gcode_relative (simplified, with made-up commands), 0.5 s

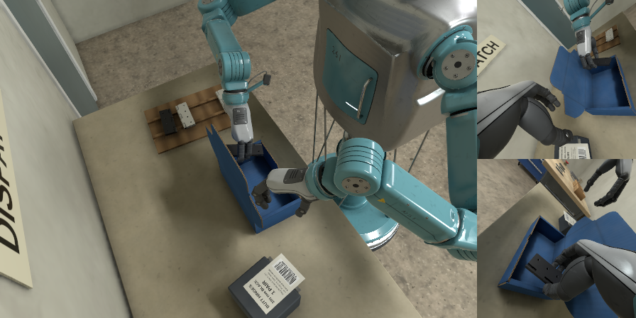R 448 -8 102, 10 -8 -99, 35 94 -4, 33, tips 15 23 124, 21 70 126, 4 71 125. L 474 246 227, 13 3 -99, -65 76 -6, 53, tips 15 -13 124, 21 -80 126, 4 -81 125. Base. Camera 654 541 902, -19 -54 -82, -89 45 -9

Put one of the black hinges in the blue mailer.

T1 G91 G1 X4.1 Y39.3 Z-1.8 A-0.9 B-0.7 C12.1 S18.2
T2 G91 G1 X0.0 Y0.0 Z0.0 A0.0 B0.0 C0.0 S52.8
